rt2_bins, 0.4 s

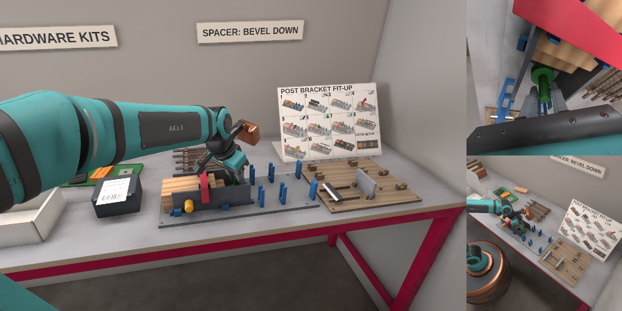R 507 135 67, 40 1 -92, -3 100 0, 25. Camera 40 -315 510, 62 62 -49, 70 -72 -2

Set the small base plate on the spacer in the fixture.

0 131 121 154 127 128 137 197
